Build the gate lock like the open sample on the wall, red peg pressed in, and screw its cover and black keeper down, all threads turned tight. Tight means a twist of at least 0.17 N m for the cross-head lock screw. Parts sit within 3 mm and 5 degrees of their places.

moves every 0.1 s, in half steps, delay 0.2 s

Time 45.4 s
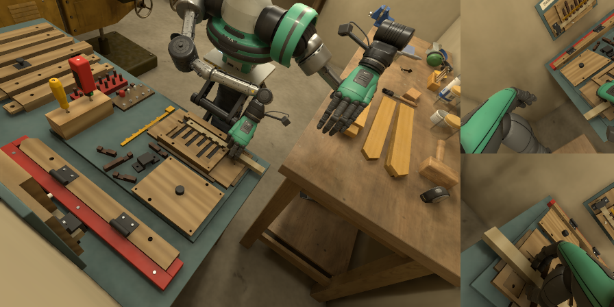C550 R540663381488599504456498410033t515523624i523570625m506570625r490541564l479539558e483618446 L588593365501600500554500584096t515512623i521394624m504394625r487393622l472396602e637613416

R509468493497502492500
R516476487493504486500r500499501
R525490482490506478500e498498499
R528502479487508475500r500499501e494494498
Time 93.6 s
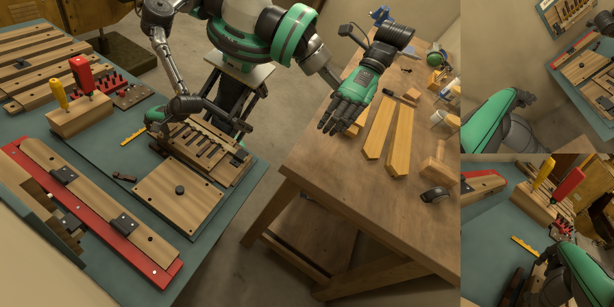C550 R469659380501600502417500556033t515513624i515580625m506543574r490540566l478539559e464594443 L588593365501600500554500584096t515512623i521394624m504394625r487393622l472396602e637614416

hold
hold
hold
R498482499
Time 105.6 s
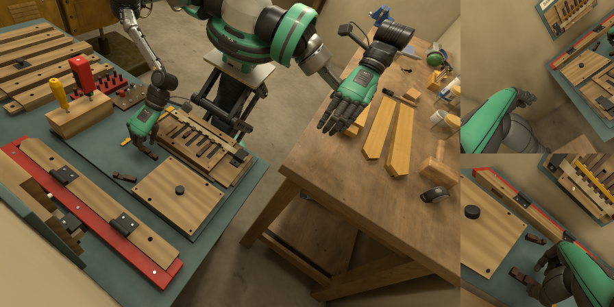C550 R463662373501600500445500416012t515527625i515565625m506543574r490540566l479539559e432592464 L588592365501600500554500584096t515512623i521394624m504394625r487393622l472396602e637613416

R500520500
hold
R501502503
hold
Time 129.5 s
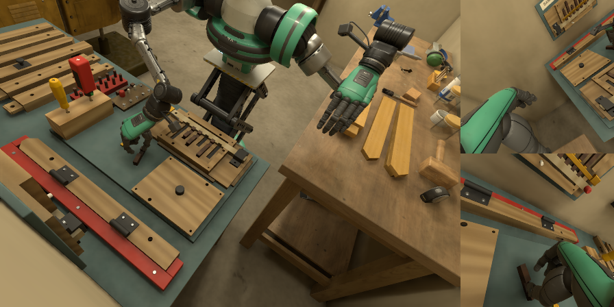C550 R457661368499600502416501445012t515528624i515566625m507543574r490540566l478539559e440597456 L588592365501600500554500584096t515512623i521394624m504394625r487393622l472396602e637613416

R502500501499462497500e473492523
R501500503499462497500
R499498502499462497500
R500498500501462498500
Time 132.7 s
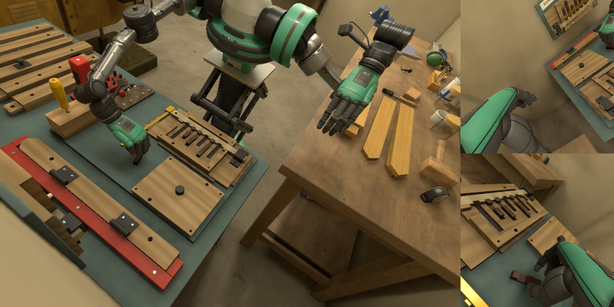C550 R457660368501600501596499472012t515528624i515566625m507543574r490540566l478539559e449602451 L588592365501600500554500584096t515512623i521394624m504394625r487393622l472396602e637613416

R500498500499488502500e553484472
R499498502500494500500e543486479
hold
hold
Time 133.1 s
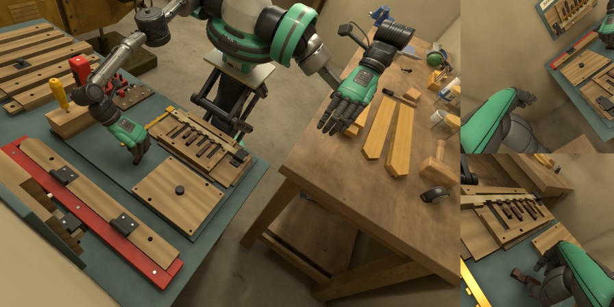C550 R458660368501600501598499480012t515528624i515566625m507543574r490540566l478539559e459599445 L588592365501600500554500584096t515512623i521394624m504394625r487393622l472396602e637613416

hold
R502520501499498502500e517504496
R503540503497498503500e496520505
R505532504e478520510
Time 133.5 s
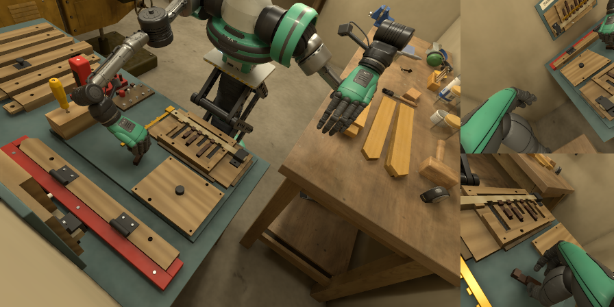C550 R457662368501600501598500481012t515528624i515566625m507543574r490540566l478539559e461599445 L587592365501600500554500584096t515512623i521394624m504394625r487393622l472396602e637613416

Re484506506
hold
hold
hold
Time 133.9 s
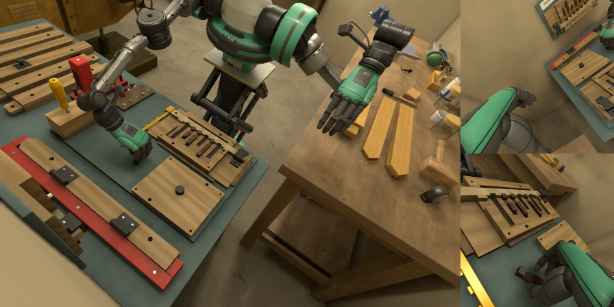C550 R458666369500600500598500481012t515528624i515566625m507543574r490540566l478539559e458602447 L588593365501600500554500584096t515512623i521394624m504394625r487393622l472396602e637613416

Rt500505500i500495500
hold
Ri500495500
Rt500504500i501495500
Ri501495500
Rt500504500i501494500
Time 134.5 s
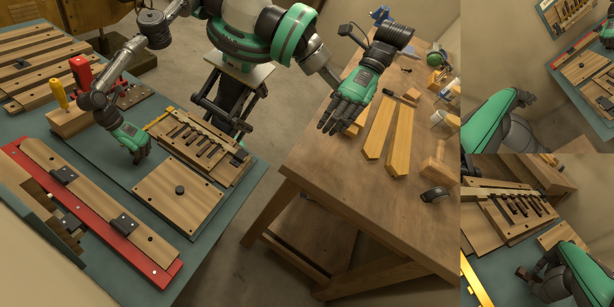C550 R458666369500600500598500481004t515533624i515560626m507543574r490540566l478539559e458602447 L588592365501600500554500584096t515512623i521394624m504394625r487393622l472396602e637613416

Rt500503499i500496498
Rt501507498i501492497m500500498r500500497l501500498
Rt501510497i502491496m500500497
Rt501506498i501495498m500500497r500500497l501500497
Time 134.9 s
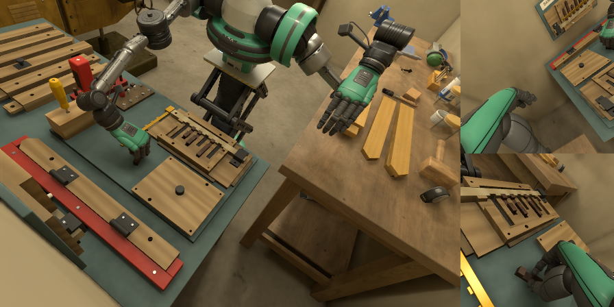C550 R458666369500600500598500481002t515534625i516557626m507543574r490540566l478539559e458602447 L588592365501600500554500584096t515512623i521394624m504394625r487393622l472396602e637613416

Rt500504499i500496499m500500497r500500497
Rt500503499i500497499m500500497r500500497l500500498
Rt499497502i499504502m500500504r500500504l500500503
Rt499501501i499501502
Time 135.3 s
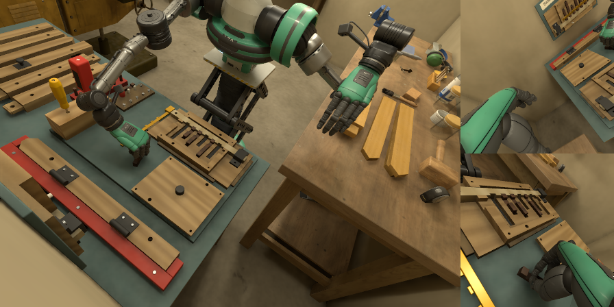C550 R458666369500600500598500481000t516539623i517552624m507543570r490540562l479539556e458602447 L588593365501600500554500584096t515512623i521394624m504394625r487393622l472396602e637613416

Ri500500502
Rt500505500i501496500
R500496500t500501500e496500500
R500488500t500506498i501492497m500500499r500500499e482500506
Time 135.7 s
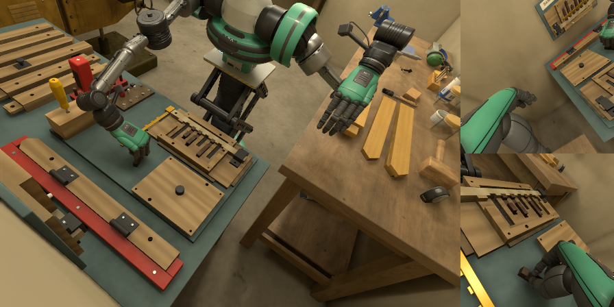C550 R458666369500600500598500481000t515539624i516554626m507543574r490540566l479539559e458602447 L588592365501600500554500584096t515512623i521394624m504394625r487393622l472396602e637613416

R500482500t501510497i502488496m500500497r500500497l500500498e476498510
R500486500t501513496i502487495e485496505
Rm500500497r500500497l501500497e495498502
R500498500m500500497r500500497
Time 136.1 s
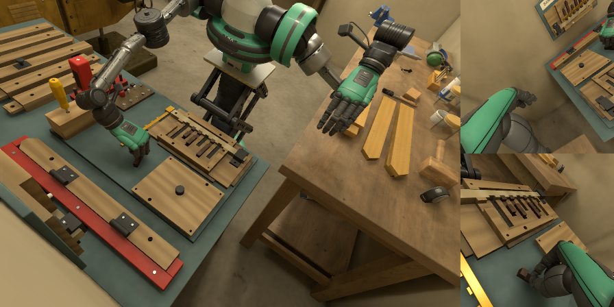C550 R458664369500600500598500481000t515541624i517551626m507543572r490540564l479539558e455601448 L588593365501600500554500584096t515512623i521394624m504394625r487393622l472396602e637613416

Rt502511496i502489496m500500497r500500497l501501498
R500494500t501504499i501496499m500500497r500500497l500500498
R500476500t501503499m500500497r500501498l500500498
R500456500t500503498m500501498l500501499
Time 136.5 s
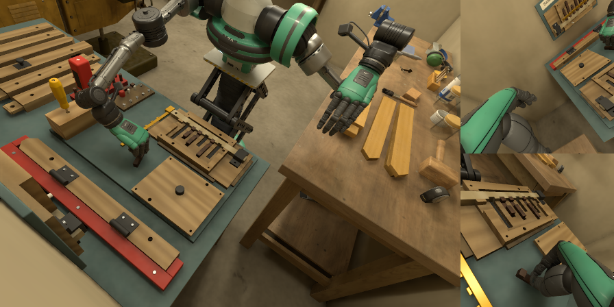C550 R458663369500600500598500481000t515541624i517551626m507544568r490540561l479540555e454601448 L588593365501600500554500584096t515512623i521394624m504394625r487393622l472396602e637613416

R499436502i500496499m500501500r499502500l500501500
R499426502m500500501
R500432500i501497499
R502446501m500500501r500500501
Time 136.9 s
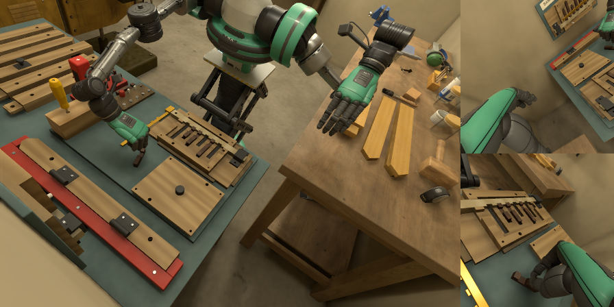C550 R458652369500600499598500481000t514540624i517551625m507544566r490541560l479541554e448597451 L588592365501600500554500584096t515512623i521394624m504394625r487393622l472396602e637613416

R500460500t501504499l500500501
R500476500
R500488500i500499499
Rm500500501
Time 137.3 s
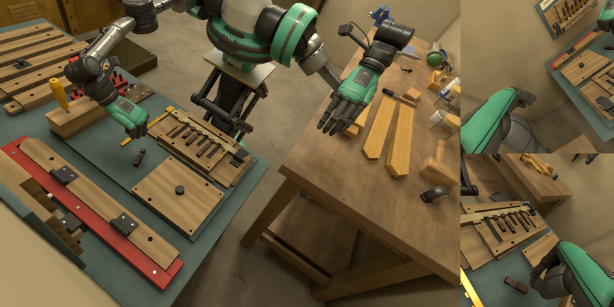C550 R458642369500600499598500481000t515539624i518550625m507544568r490541560l478541555e447593451 L588592365501600500554500584096t515512623i521394624m504394625r487393622l472396602e637613416

Rt500504499i500500499r500500501l501499501
Ri500501500m500499502
hold
Rt500504498r500500501
Rm500500501l500500501
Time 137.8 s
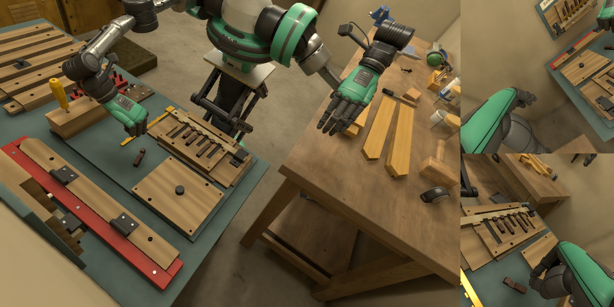C550 R458641369500600500598500481000t515538624i518549625m507543570r490541562l479540556e447593451 L588592365501600500554500584096t515512623i521394624m504394625r487393622l472396602e637613416

hold
Rt500505499i500500499m500501500l500500499
R500504500497500501500t500504499i500501500m500500499r500500499l500500499
R501518498493500501500t500499499i499507501m500500501r500499501l501500501
R501536498487498501500t500491500i498515502m500500503r500500502l500500502e474518522
R499554497479498504500t500487500i498522502m500500504r500500502
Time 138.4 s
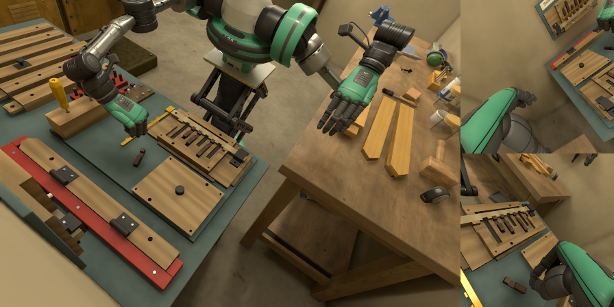C550 R458643368499600497598500481000t514538624i518550625m507544570r490541562l479540556e445594452 L588592365501600500554500584096t515512623i521394624m504394625r487393622l472396602e637613416

R501564498474498505500i498516500r500500502l500500502
R502558501477498503500t500495500i499507498
R502544501482498501500t500499500r500500502
R501532498487498501500t500501500
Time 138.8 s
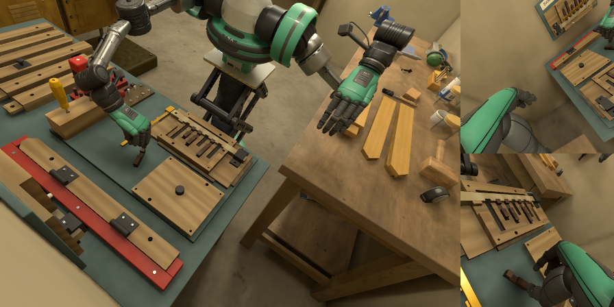C550 R458655367496598481598500483015t514526624i516568626m507544574r490541565l478539559e438602459 L587592365501600500554500584096t515512623i521394624m504394625r487393622l472396602e637613416

R501522498491500501500
R500510500496500500500
Rt501501500
hold
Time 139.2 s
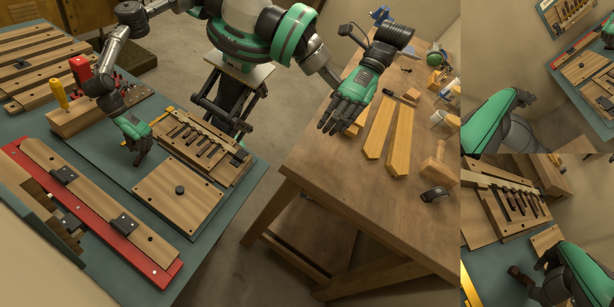C550 R458660367496597474599500483014t514526624i515568626m507544574r490541566l478540559e437605462 L588592365501600500554500584096t515512623i521394624m504394625r487393622l472396602e637613416

R502498501
hold
R500502500
R500516500
R502526501
R500530500
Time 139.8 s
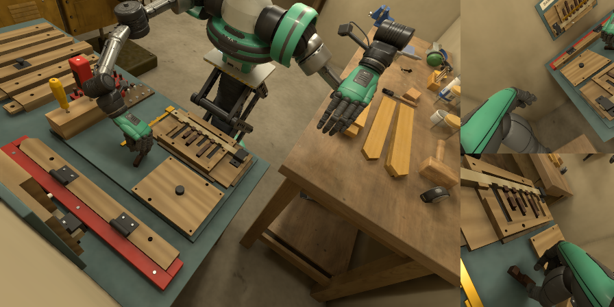C550 R458661367496596474599500483014t515527624i515568626m507544574r490541566l478540559e437606462 L588592365501600500554500584096t515512623i521394624m504394625r487393622l472396602e637613416

R500526500
R500516500
R500508500
hold
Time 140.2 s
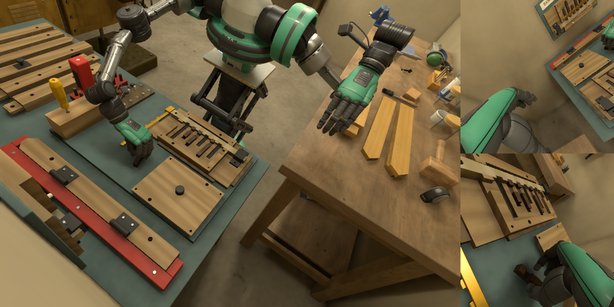C550 R458667367496597474599500483014t515527624i515568626m507544574r490541566l478540559e439608461 L588593365501600500554500584096t515512623i521394624m504394625r487393622l472396602e637613416

hold
Rt500499501
Rt500503500i500496500
Rt500504500
Rt500505500i500496500
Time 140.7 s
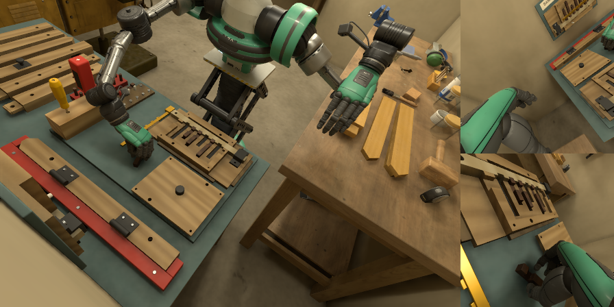C550 R458667367496597474599500483013t515527624i515567626m507544574r490541566l478540559e439608461 L588592365501600500554500584096t515512623i521394624m504394625r487393622l472396602e637613416

Rt500504500i500495500
Rt500503500
Rt500504500i501495500
Rt500504500i501495500
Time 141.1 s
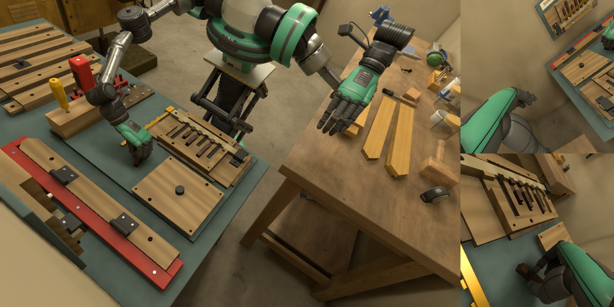C550 R458667367496597474599500483005t515532624i515561626m507544574r490541566l478540559e439608461 L588592365501600500554500584096t515512623i521394624m504394625r487393622l472396602e637613416

Rt500501500i500498499
Rt500504498i500494497m500500499r500500499
Rt501509497i502490496m500500497r500500497l501500498
Rt501512496i502489496
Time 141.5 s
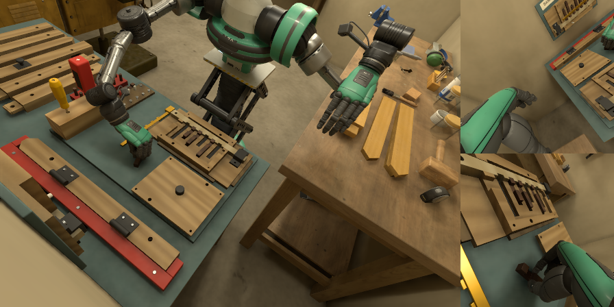C550 R458667367496597474599500483003t515533625i516559626m507544574r490541566l478540559e439608461 L588592365501600500554500584096t515512623i521394624m504394625r487393622l472396602e637613416

Rm500500497r500500497l501500497
Ri501489497m500500497r500500497
R500500500t501510497m500500497r500500497l500500498
Rm500500497r500500497l500500498
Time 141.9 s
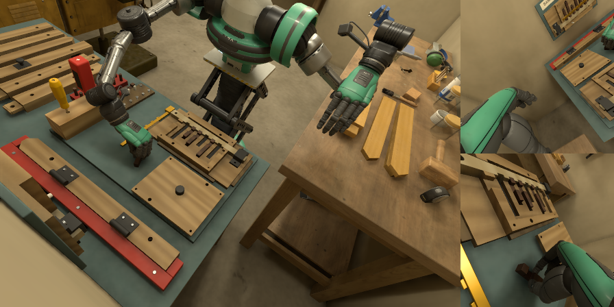C550 R458667367496597474599500483002t515534624i516558625m507544570r490541562l479540556e439608461 L588592365501600500554500584096t515512623i521394624m504394625r487393622l472396602e637613416

hold
Ri502489496m500500497r500501497l500501498
hold
R500494500m500500497r500501498l500501498
R500486500
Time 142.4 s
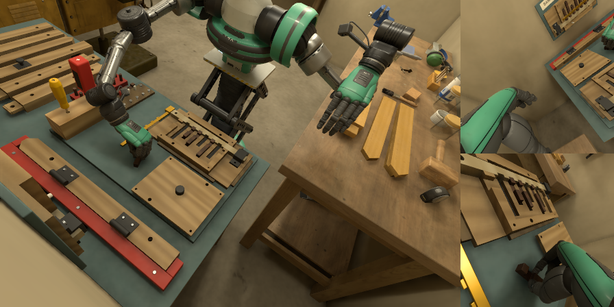C550 R458667367496597474599500483002t515534624i516558626m507544566r490541558l479540553e439609461 L588592365501600500554500584096t515512623i521394624m504394625r487393622l472396602e637613416

R499478502m500501498r499501498e490484502
R499472502
R500470500
R500470500t502511497r500501499l500501499
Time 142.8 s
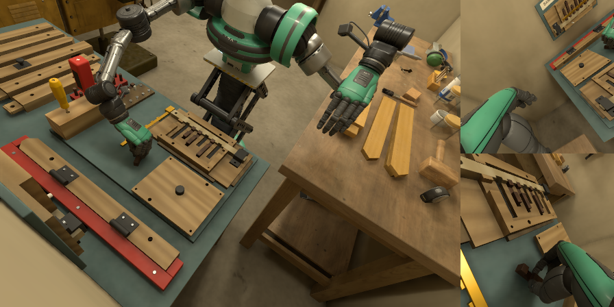C550 R458664367496596474599500483003t515534624i516558625m507545563r490542556l478541552e437606462 L588592365501600500554500584096t515512623i521394624m504394625r487393622l472396602e637613416

R498478499
R500490500
hold
hold
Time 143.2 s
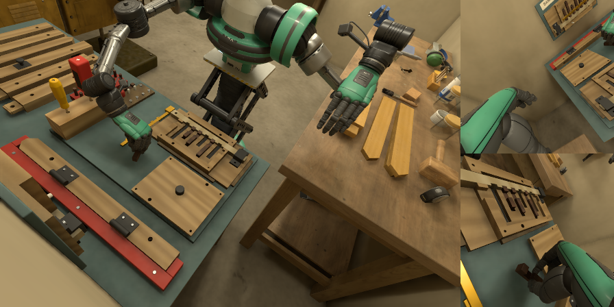C550 R458659367496596474599500483003t516534624i516558625m507545563r490543556l478542551e436604462 L588592365501600500554500584096t515512623i521394624m504394625r487393622l472396602e637613416

R520494504500504500500
R546488510500508500500
R571486517500514500500
R587486521500516500500
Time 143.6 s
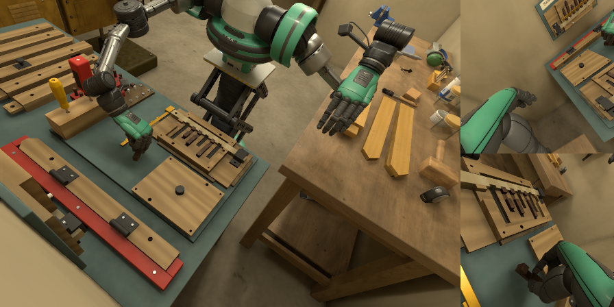C550 R461658367495596474598500481003t516534624i516558625m507545563r490543555l478542551e435604464 L587593365501600500554500584096t515512623i521394624m504394625r487393622l472396602e637613416

R594490524500518500500e486488512
R597494523500518500500e492484503
R597498523501518498500e500486496
R597500523501518498500
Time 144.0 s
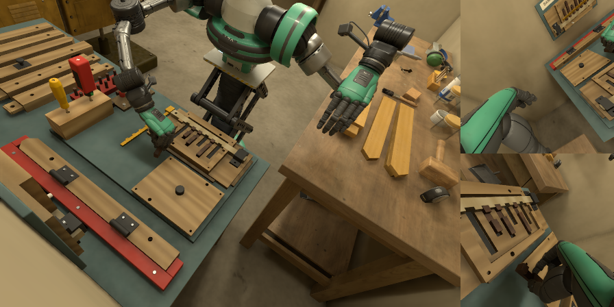C550 R480656372492596475595500469003t516534624i516558625m507545563r490543555l478542551e432602466 L588592365501600500554500584096t515512623i521394624m504394625r487393622l472396602e637613416

R597498523498518499500
R596498525500518500500
R592496523501518498500
R586498518501518498500
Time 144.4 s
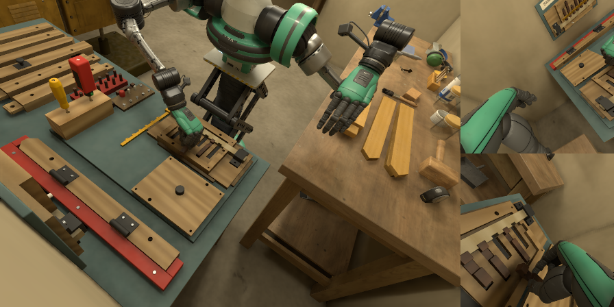C550 R501656376489596476590500457003t516534624i516558625m507545563r490543555l478542551e435599462 L588592365501600500554500584096t515512623i521394624m504394625r487393622l472396602e637613416

R570502514503514499500
R550504510503512499500
R526508506
R508512501e506500496
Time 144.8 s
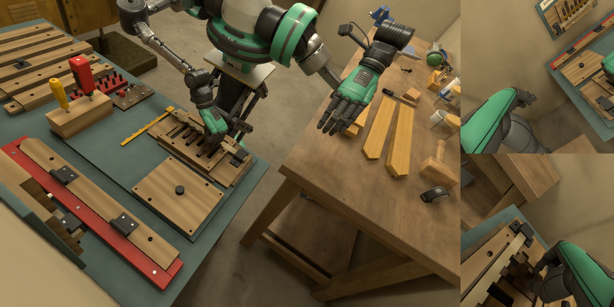C550 R518656380487597479585500447003t516534624i516558625m507545563r490543555l478542551e441599456 L588592365501600500554500584096t515512623i521394624m504394625r487393622l472396602e637613416

R502508501
hold
hold
hold
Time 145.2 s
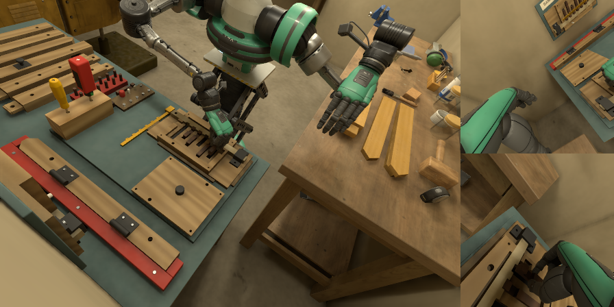C550 R521658381487597479584500445003t516534624i516558625m507545563r490543555l478542551e442599456 L588593365501600500554500584096t515512623i521394624m504394625r487393622l472396602e637613416

R498506499
R497512501
R497512501
R500512500498500499500
R502512501
